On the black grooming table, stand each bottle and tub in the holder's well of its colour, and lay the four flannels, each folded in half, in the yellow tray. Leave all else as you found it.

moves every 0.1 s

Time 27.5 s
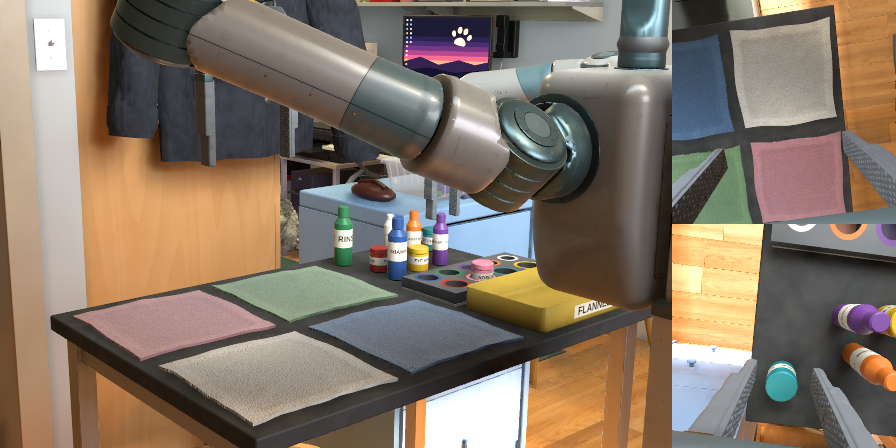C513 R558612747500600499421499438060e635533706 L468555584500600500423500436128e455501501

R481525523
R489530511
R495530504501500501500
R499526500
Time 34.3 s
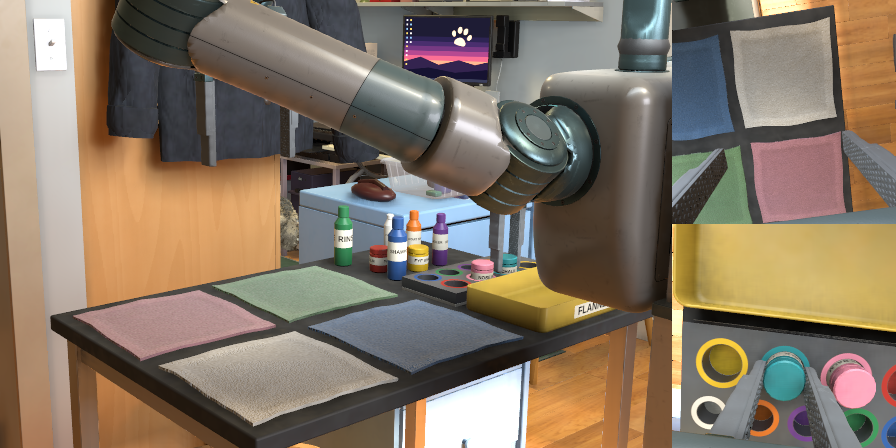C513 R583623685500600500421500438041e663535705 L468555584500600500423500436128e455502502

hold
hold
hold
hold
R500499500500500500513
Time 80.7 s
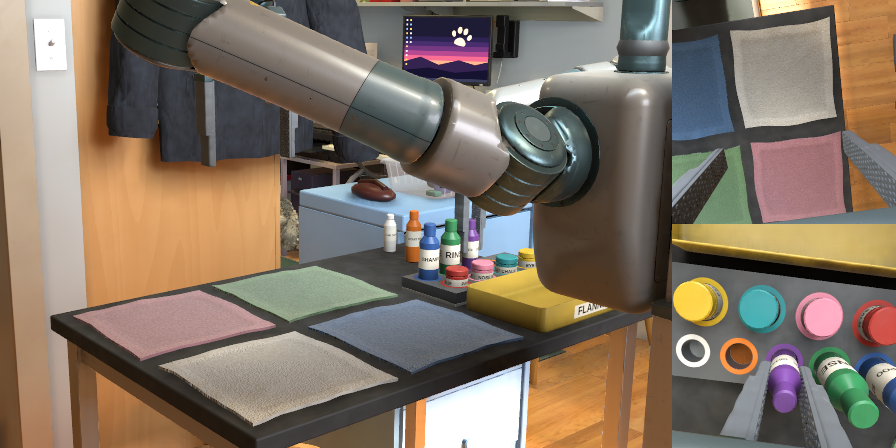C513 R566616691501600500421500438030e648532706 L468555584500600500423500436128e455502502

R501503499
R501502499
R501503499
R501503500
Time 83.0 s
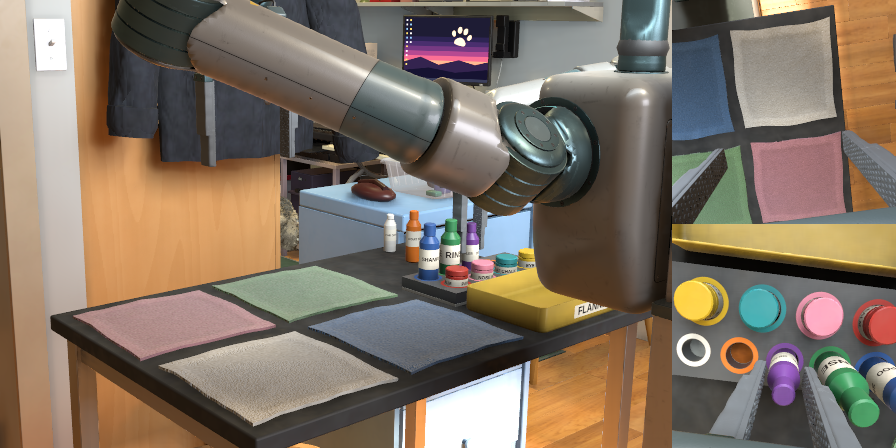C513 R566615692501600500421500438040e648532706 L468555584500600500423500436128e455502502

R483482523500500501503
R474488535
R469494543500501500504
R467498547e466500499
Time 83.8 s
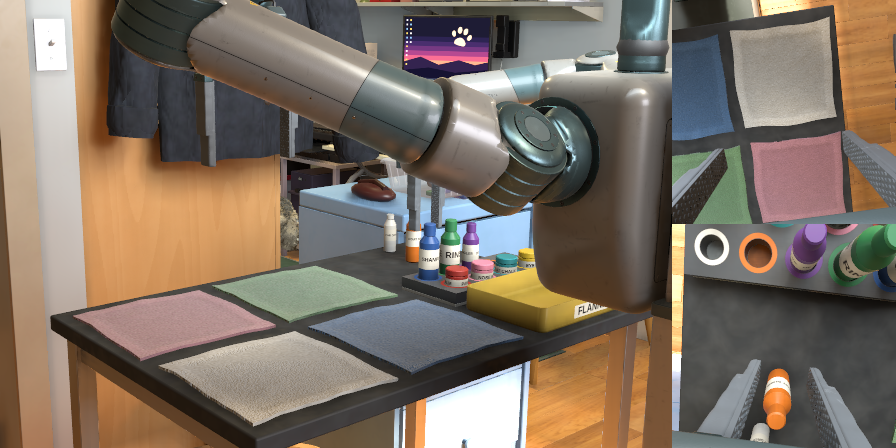C513 R546612720500600499421499438052e631532705 L468555584500600500423500436128e455502501

R479517530
R488522518
R495521508502500501503
R499514503
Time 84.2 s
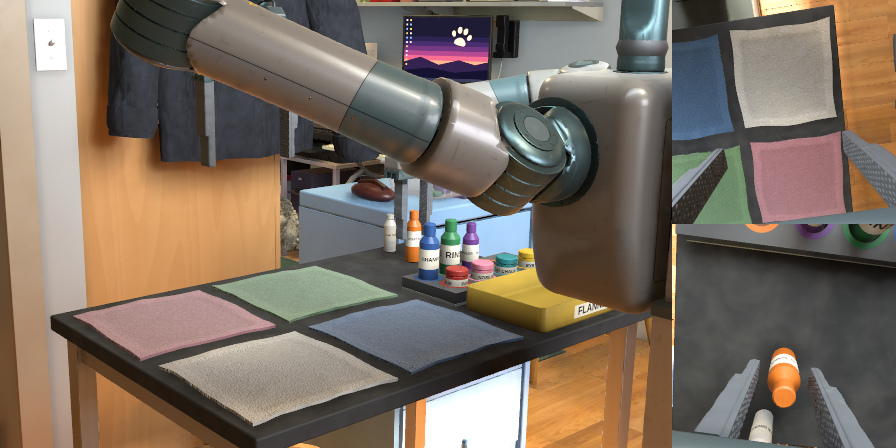C513 R542618726500600499421500438055e623537705 L468555584500600500423500436128e455502501

hold
hold
hold
hold
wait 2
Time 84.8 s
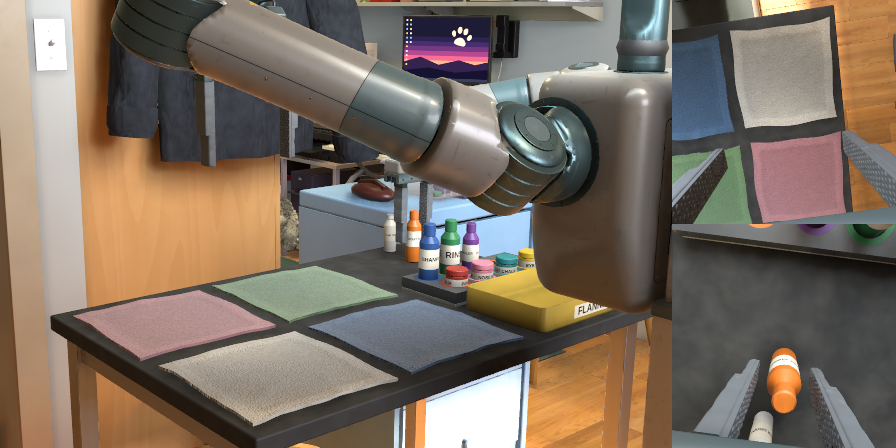C513 R542620726500600500421500438055e623538705 L468555584500600500423500436128e455502501

R501499500500500500495
hold
R501499499500500500495
hold
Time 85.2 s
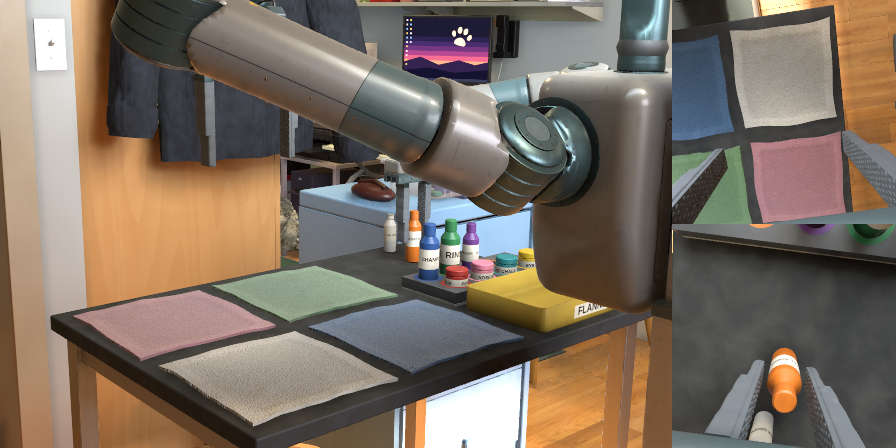C513 R542620726500600500421500438044e623538705 L468555584500600500423500436128e455502501

R501499499500500500495
hold
R501499500500500500495
hold
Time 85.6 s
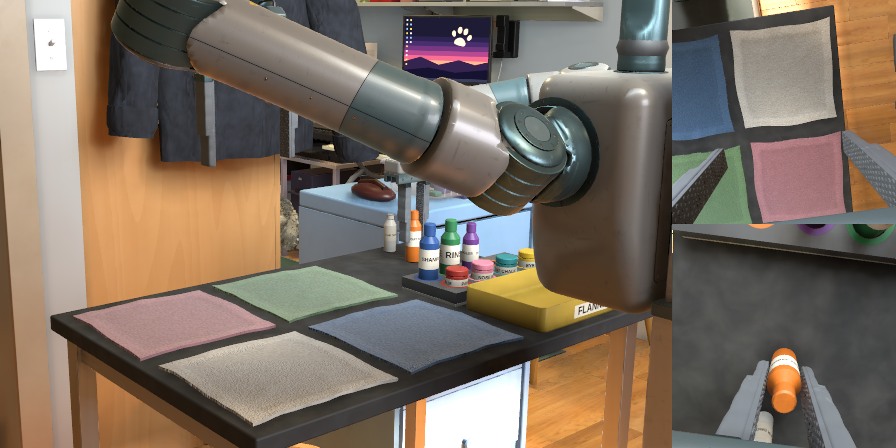C513 R542620726500600500421500438034e623538705 L468555584500600500423500436128e455502501

R501499500500500500495
hold
R501499499500500500495
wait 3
R501490500
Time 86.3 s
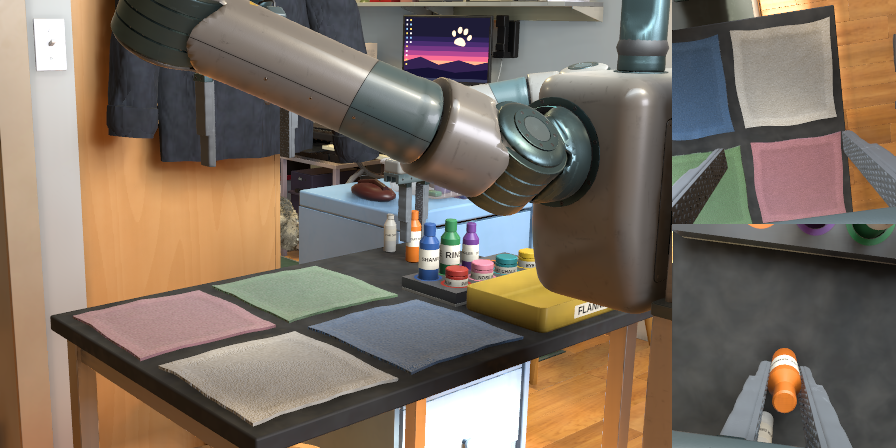C513 R542620726500600500421500438030e623538705 L468555584500600500423500436128e455502501

R502480499
R506469497
R513465493
R528472487
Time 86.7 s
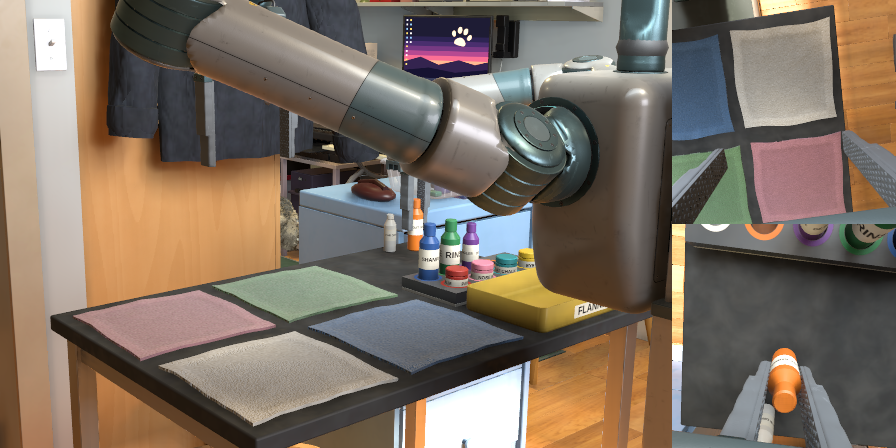C513 R543612725500600500421500438030e626534705 L468555584500600500423500436128e455502501

R542484480e543488504
R552493475e552493504
R555498472e555496502
R554499468e553499500
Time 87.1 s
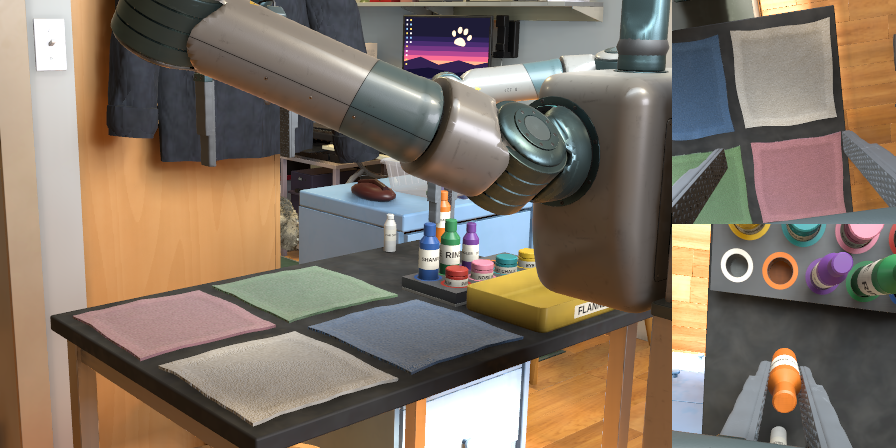C513 R558608718500600501421500438030e643530706 L468555584500600500423500436128e455502501

R551500463e549500498
R545500460e543501497
R539502460e535500496
R528507468
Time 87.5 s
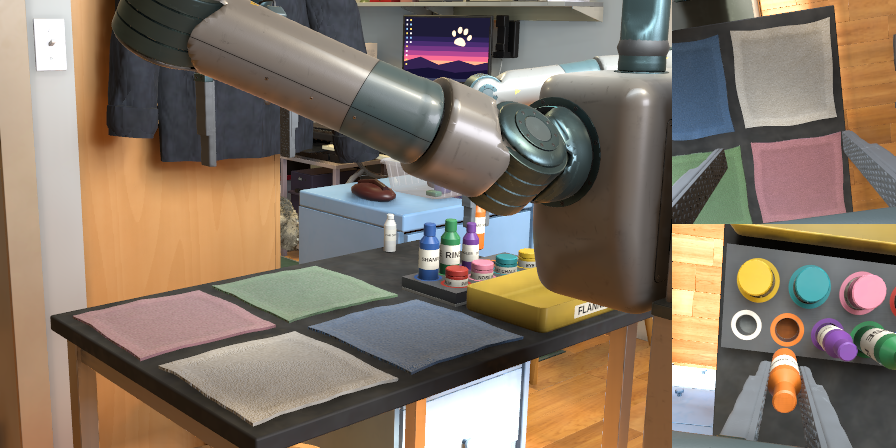C513 R573608706499600501421500438030e658530705 L468555584500600500423500436128e455502501

R518512478
R508510489499500500500
hold
hold
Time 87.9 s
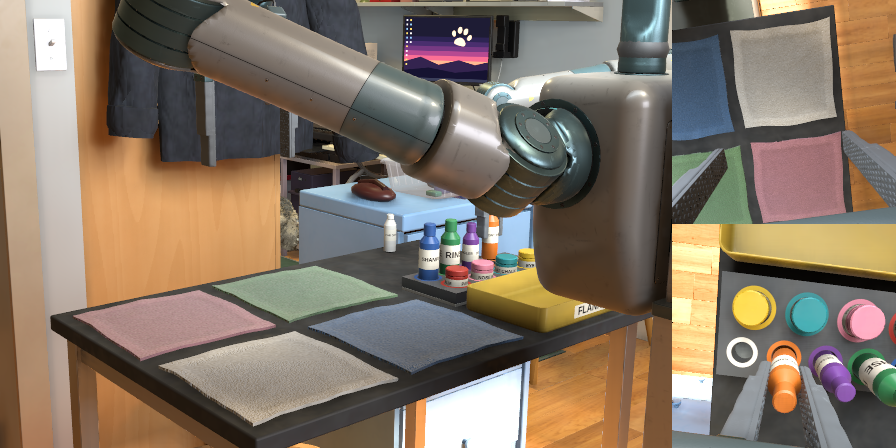C513 R578611700500600500421500438030e662531704 L468555585500600500423500436128e455502502

hold
hold
hold
R501501500
R501503500
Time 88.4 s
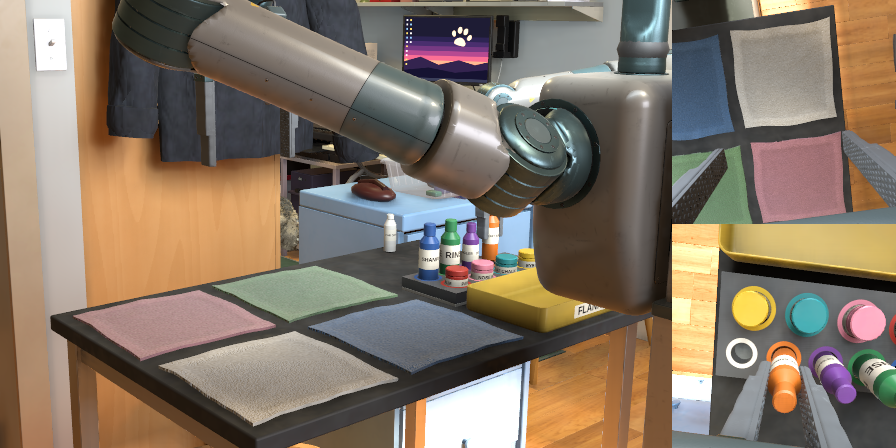C513 R578611700500600500421500438030e662531704 L468555584500600500423500436128e455502502

R501505500
R501505500
R501506499
R500506499
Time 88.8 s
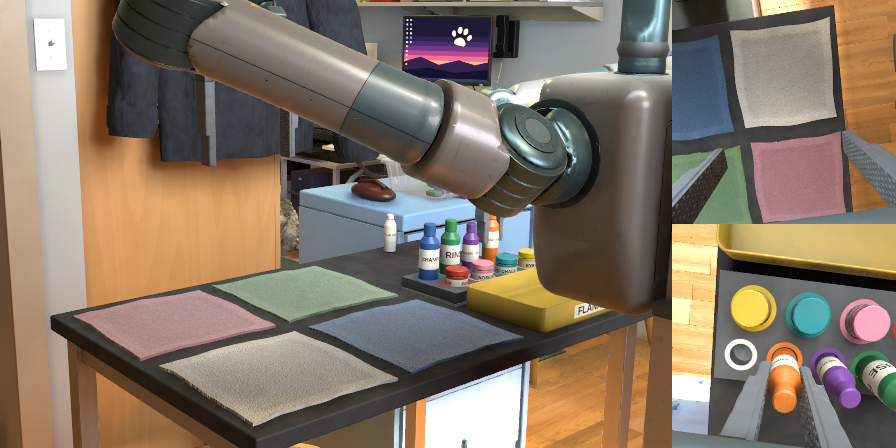C513 R578614700500600500421500438030e662533705 L468555584500600500423500436128e455502502

R500506499
R500506499
R501506499
R501506499
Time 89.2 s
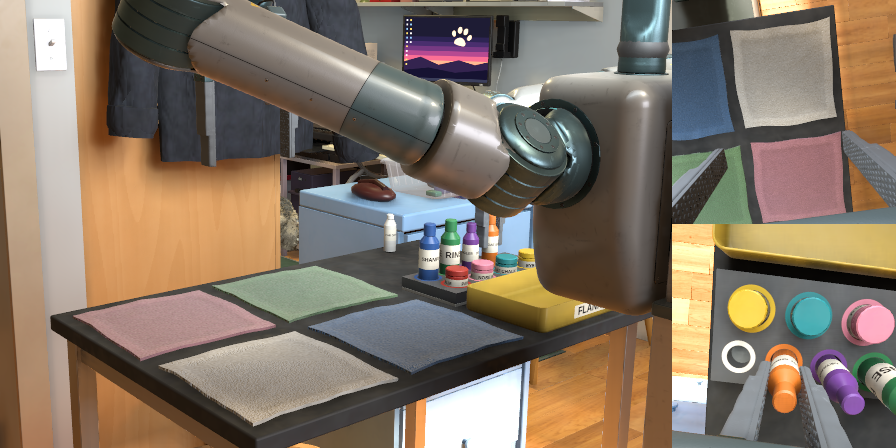C513 R578616700500600500421500438030e662534705 L468555584500600500423500436128e455502502

R501505500
R501504500
R501503500
R501502499
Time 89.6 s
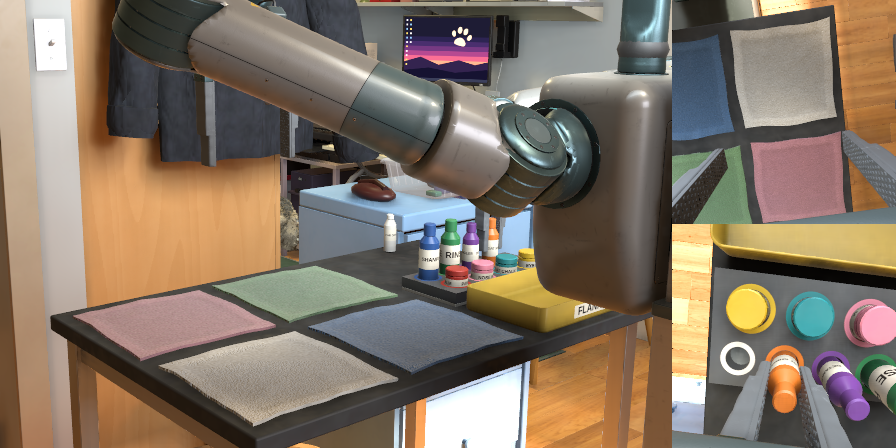C513 R578618700500600500421500438030e662535705 L468555584500600500423500436128e455502502

R500502499
R500502499
hold
R501499500
hold
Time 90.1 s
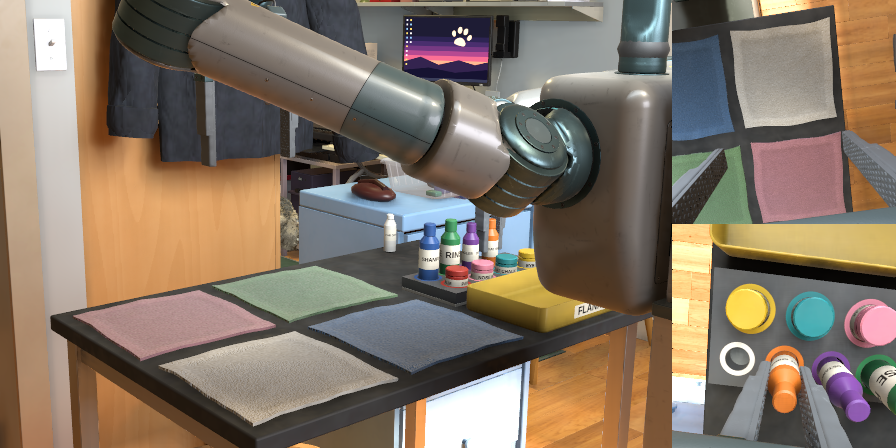C513 R578618700500600500421500438030e662535705 L468555584500600500423500436128e455502502

hold
R500499499
hold
hold
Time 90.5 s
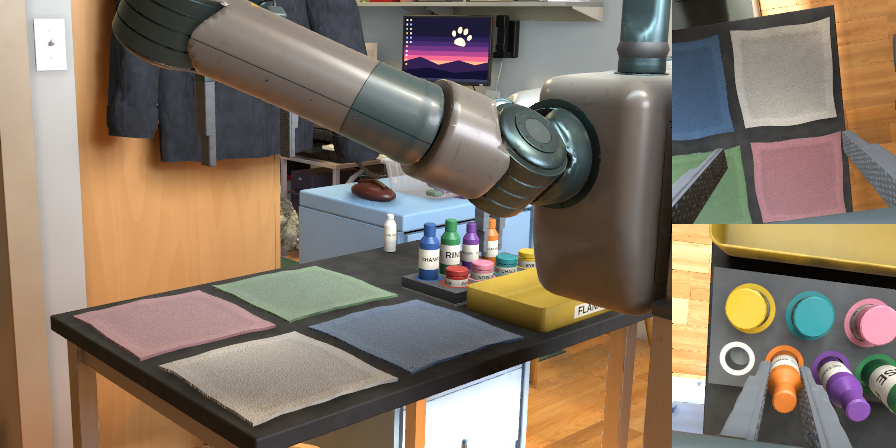C513 R578618700500600500421500438030e662535705 L468555584500600500423500436128e455502502

R501499499500500500511
hold
hold
hold
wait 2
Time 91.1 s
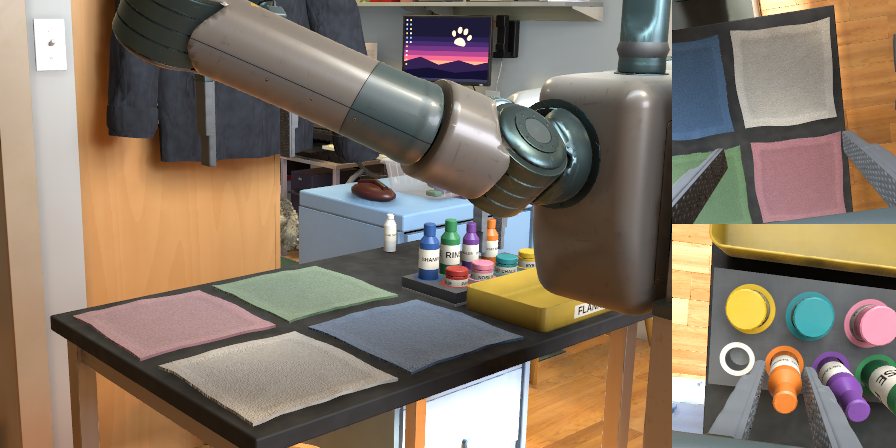C513 R578618700500600500421500438041e662535705 L468555584500600500423500436128e455502502

R500491500e498492500
R498484503e496489500
R488483513
R477488525
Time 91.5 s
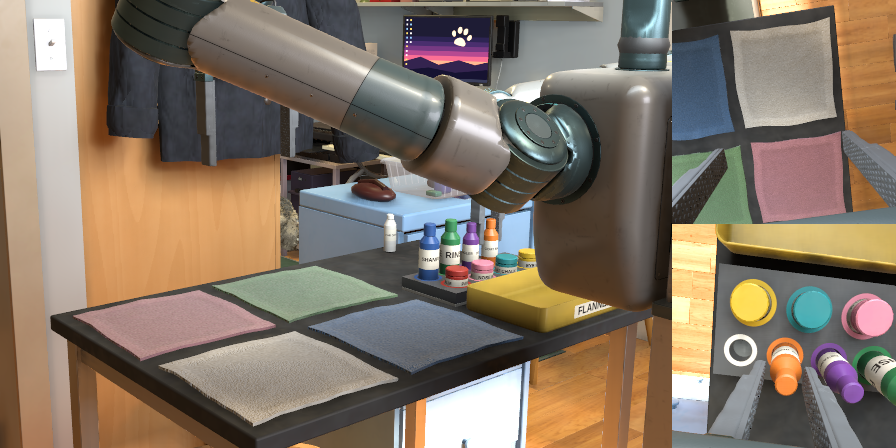C513 R576614703500600500421500438041e661532705 L468555584500600500423500436128e455502501

R467494535
R460497540500500500503
R457499542
R456499542
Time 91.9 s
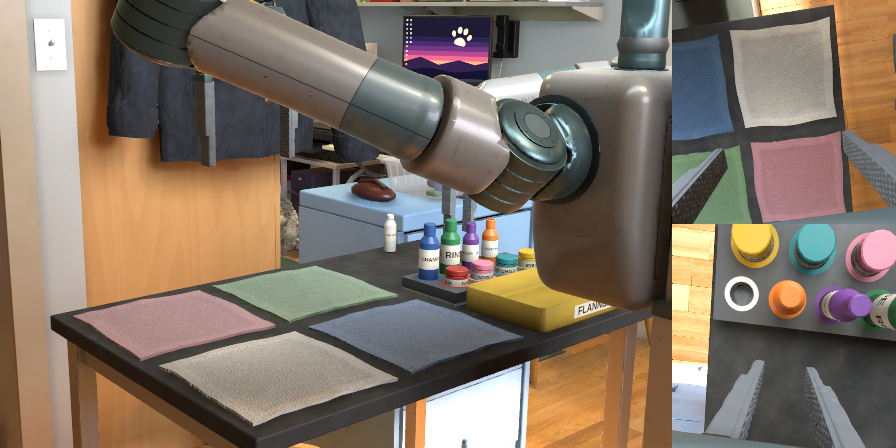C513 R562613717500600499421499438044e648533706 L468555585500600500423500436128e455502501

R456499542e447503499
R455499542501500501503
R454498542
R455499542
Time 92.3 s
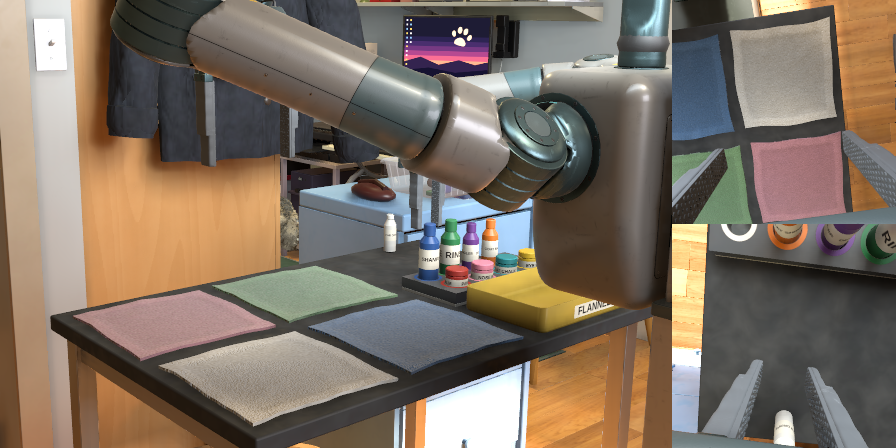C513 R547613731500600498421499438047e630534706 L468555584500600500423500436128e455501501

R456499541
R459500539502500500503
R465508532
R473517525
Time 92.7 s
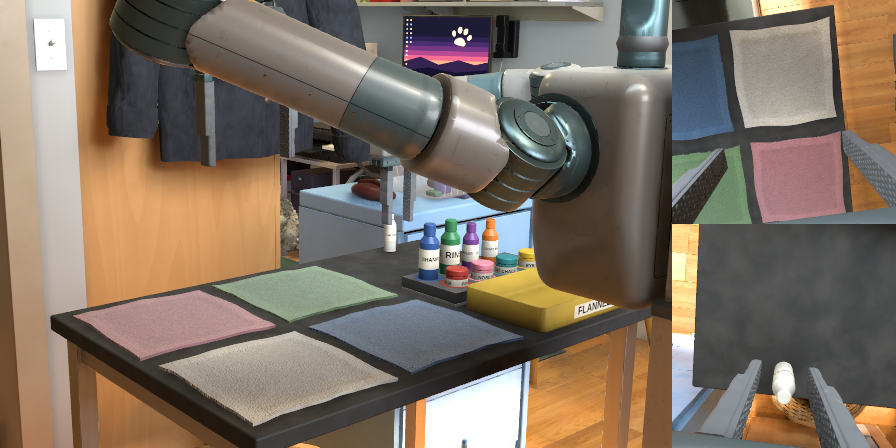C513 R533614744500600499421499438050e609538701 L468555584500600500423500436128e455501501

R484523515
R493523508
R499516503
R501508501
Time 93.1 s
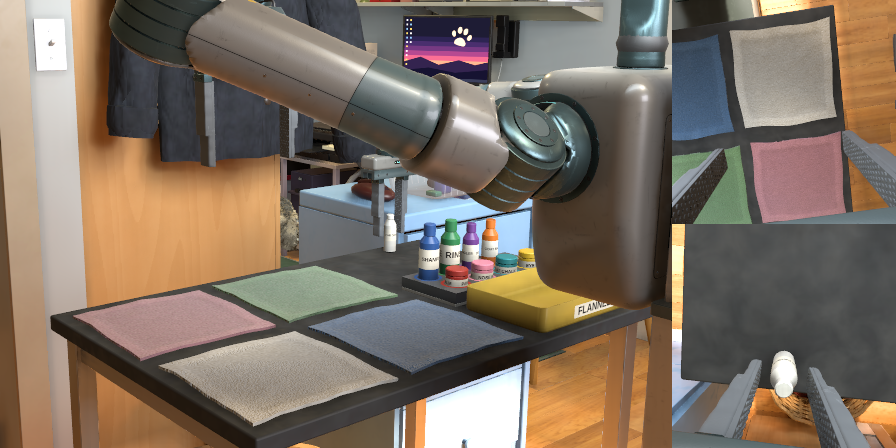C513 R530622747500600500421500438050e600544697 L468555584500600500423500436128e455501501

hold
hold
hold
R502500499500500500495
hold
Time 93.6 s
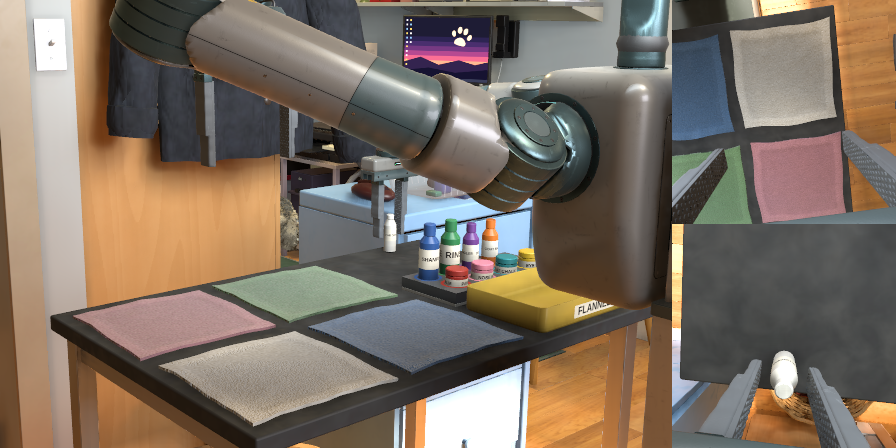C513 R530622747500600500421500438045e600544697 L468555584500600500423500436128e455501501

R502499499500500500495
hold
R501499499500500500495
hold
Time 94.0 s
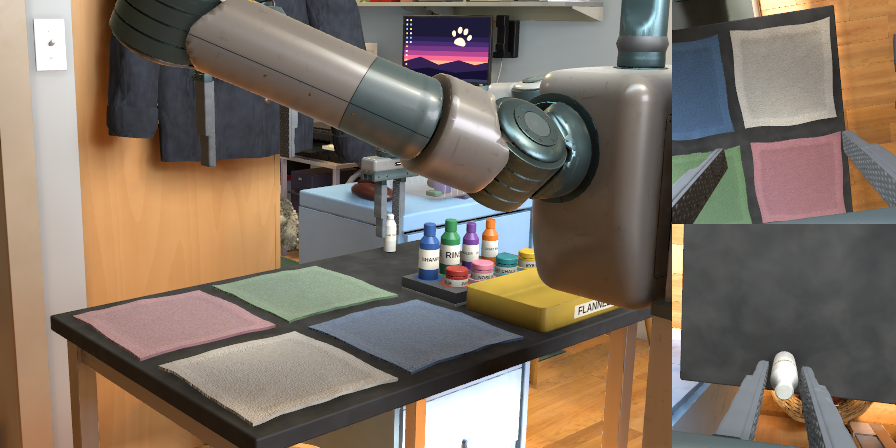C513 R530622747500600500421500438035e600544697 L468555584500600500423500436128e455501501

R501499499500500500495
hold
R502499499500500501495
hold
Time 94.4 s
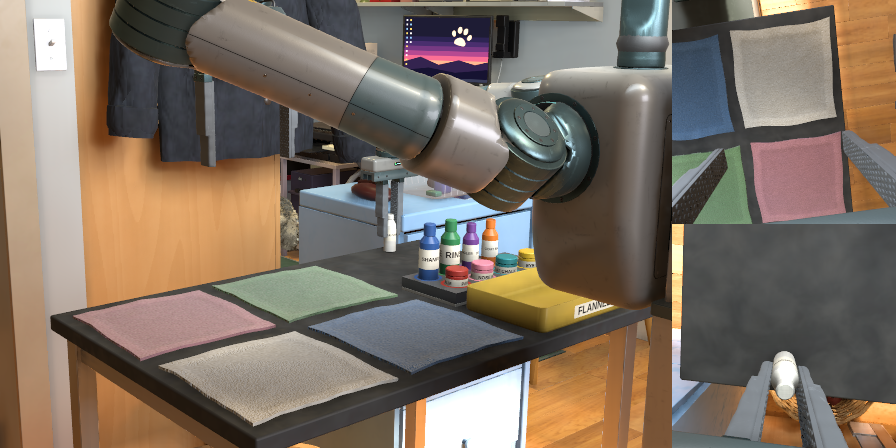C513 R530622747500600500421500438026e600544697 L468555584500600500423500436128e455501501

R502499499500500500495
hold
R501499499
hold
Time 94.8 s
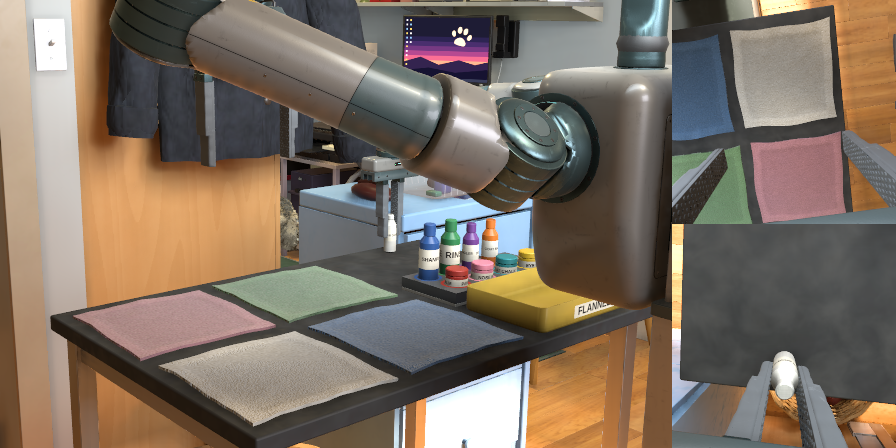C513 R530622747500600500421500438026e600544697 L468555584500600500423500436128e455501501

hold
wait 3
R502499499
hold
hold
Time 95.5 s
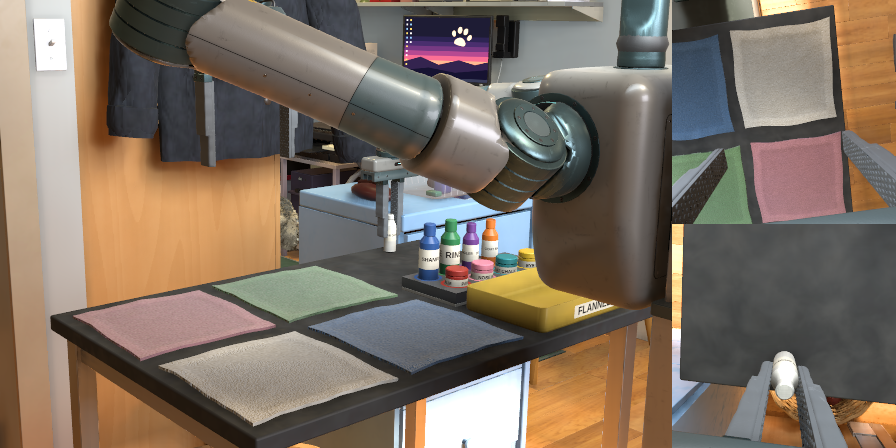C513 R530622747500600500421500438026e600544697 L468555584500600500423500436128e455501501

R502490499
R502481499
R505470497
R510466495
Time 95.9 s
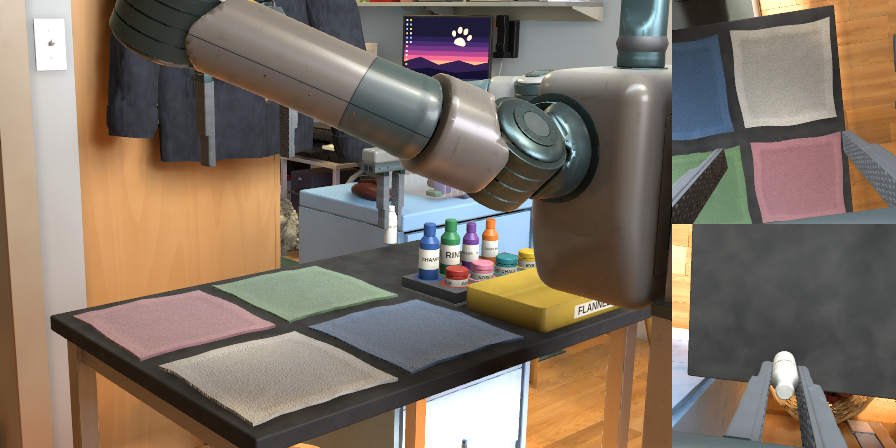C513 R531616746500600500421500438026e601541698 L468555584500600500423500436128e455501501

R524471489
R538482482
R549492477e563486518
R553497475
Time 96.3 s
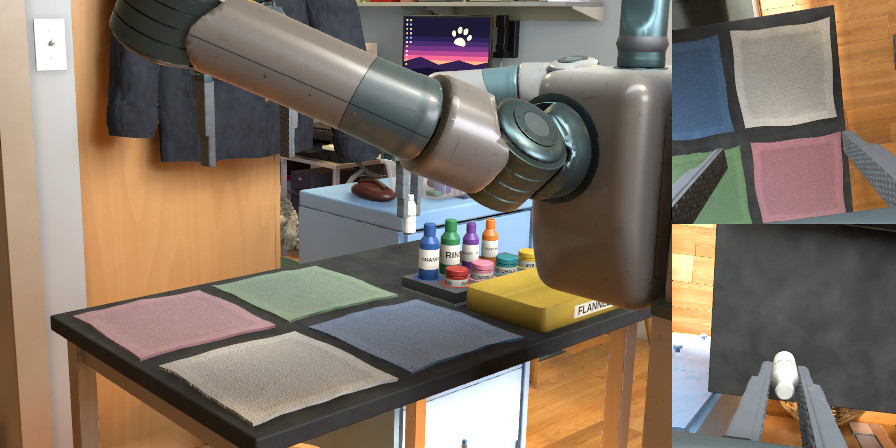C513 R543610741500600501421501438026e617535703 L468555584500600500423500436128e455501501

R554499474
R554499474
R554500474
R554500474
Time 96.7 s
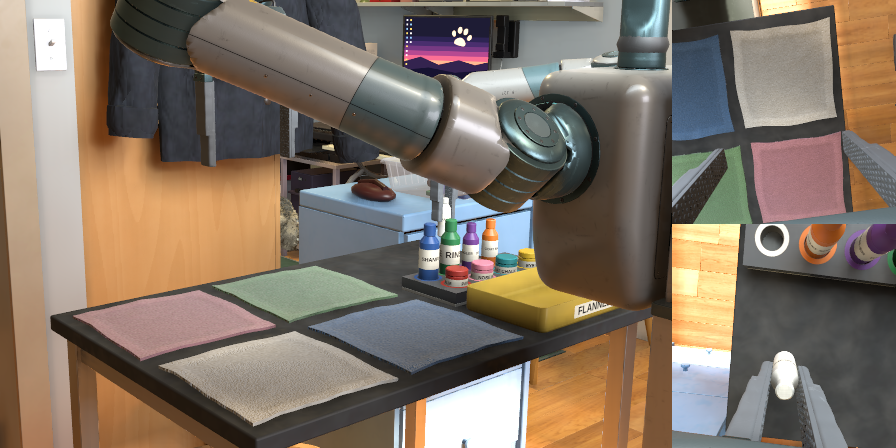C513 R561610732500600501421500438026e639532706 L468555584500600500423500436128e455501501

R553500473
R552500471499500500500
R549499467e550500495
R546499463e547498493
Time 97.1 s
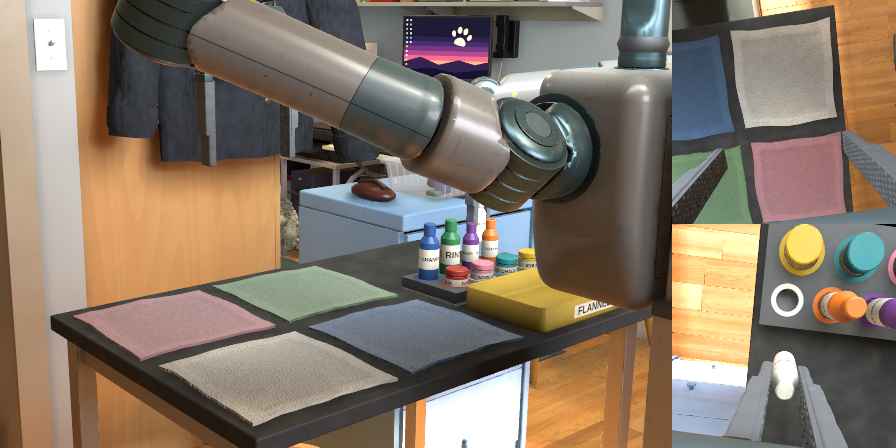C513 R577610722499600501421500438026e659532705 L468555585500600500423500436128e455501501

R541500461e542498492
R535503462
R525507471
R515511482
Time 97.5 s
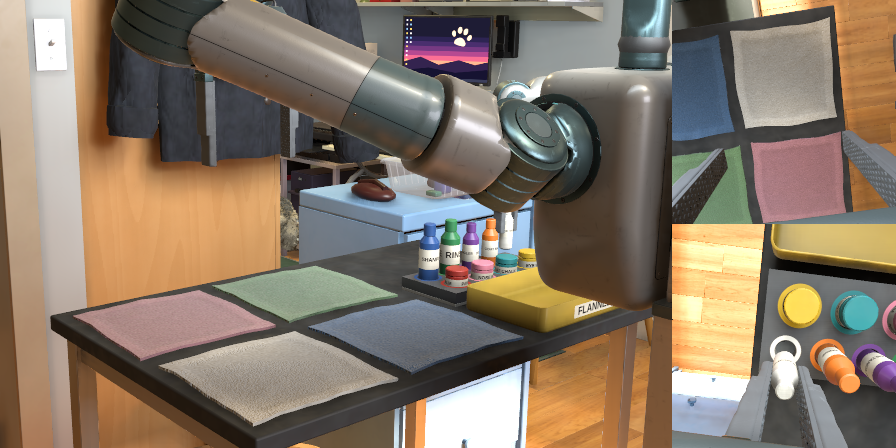C513 R588611711500600500421500438026e672532703 L468555584500600500423500436128e455502501

R508510491
hold
hold
hold
hold
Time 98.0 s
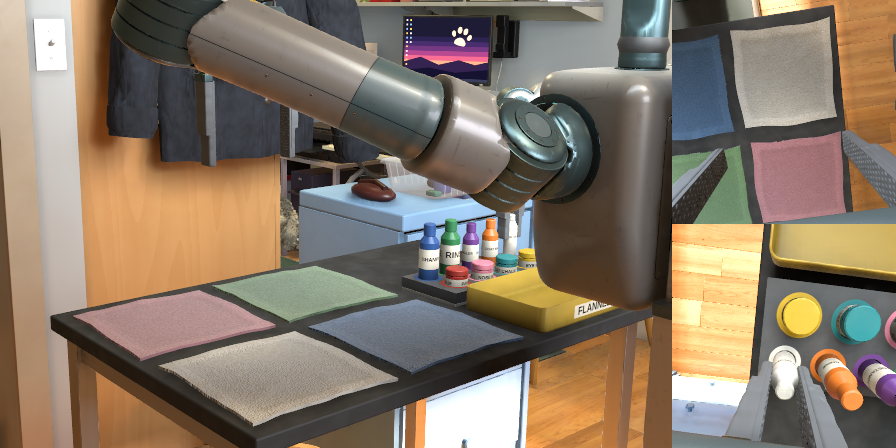C513 R589614709500600500421500438026e674534702 L468555585500600500423500436128e455501502

hold
hold
R499499500
hold
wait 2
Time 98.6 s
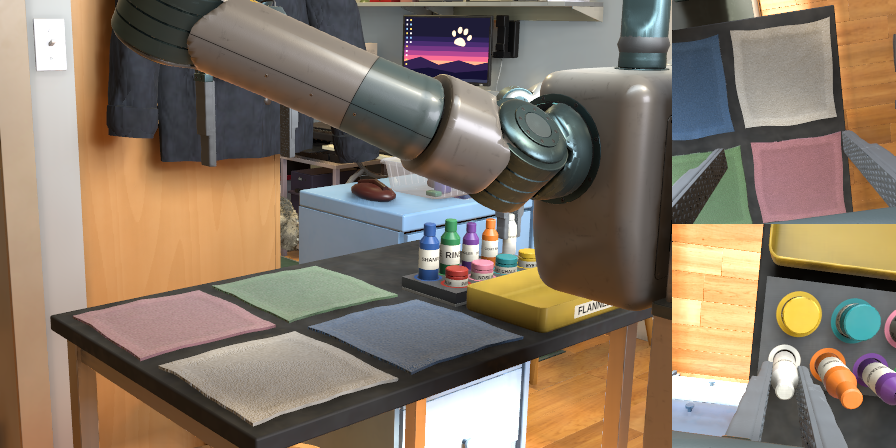C513 R589614710500600500421500438026e673534702 L468555585500600500423500436128e455501501

hold
R500500499
R500501499
R499503500
R500504500
R500506500
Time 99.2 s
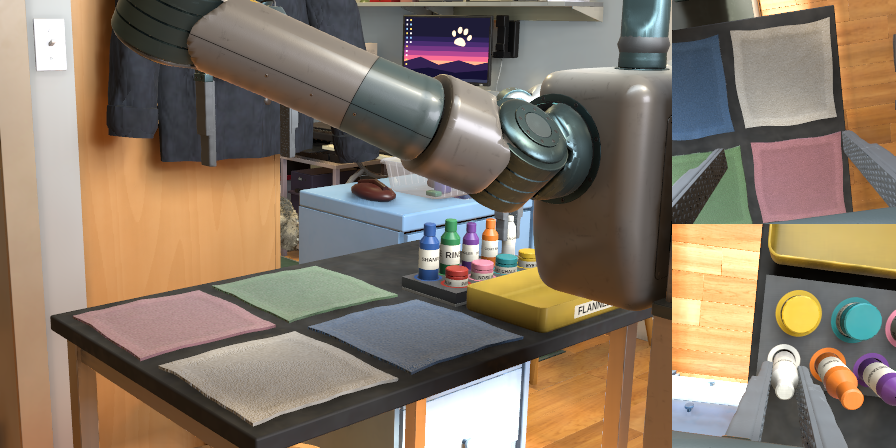C513 R589615710500600500421500438026e673534702 L468555584500600500423500436128e455501501

R501506499
R501506499
R500506499
R500506499
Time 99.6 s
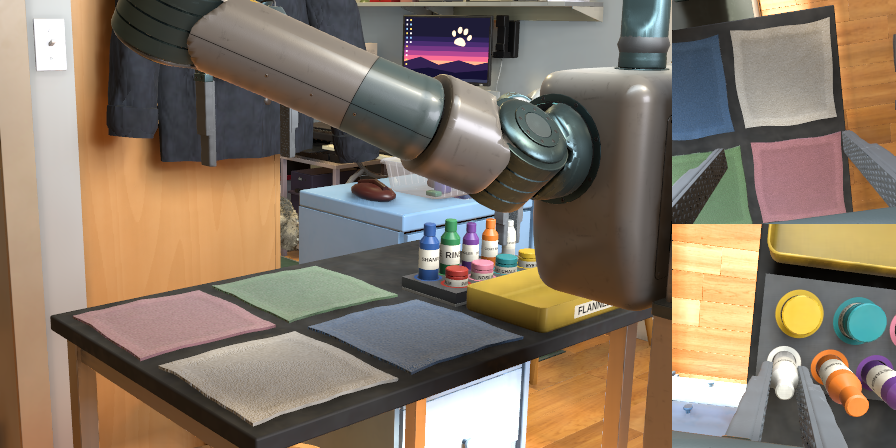C513 R589617710500600500421500438026e673535703 L468555584500600500423500436128e455501501

R500507499
R501506500
R501505500
R501503500
